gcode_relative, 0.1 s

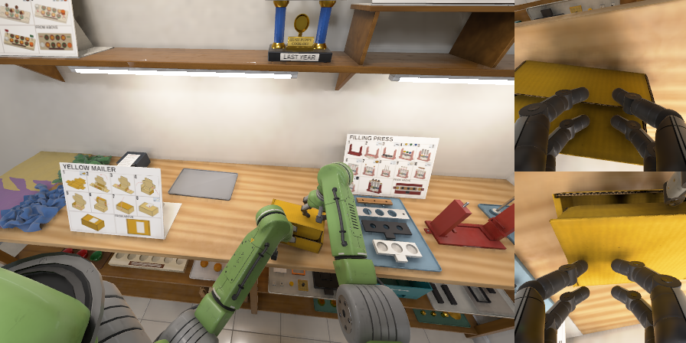R 609 -74 139, 24 4 -97, 5 100 6, 26, tips 18 -21 146, 18 21 146, -18 21 147, -18 -21 147. L 515 35 98, 46 -9 -88, 2 100 -10, 25, tips 18 21 146, 18 -21 146, -18 -20 146, -18 21 147. Base. Camera 114 22 754, 72 19 -66, 26 -97 0

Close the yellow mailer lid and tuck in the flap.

T1 G91 G1 X-1.3 Y-0.2 Z-3.5 A0.0 B0.0 C0.0 S26.5
T2 G91 G1 X-11.5 Y7.5 Z8.9 A0.0 B0.0 C0.0 S25.9
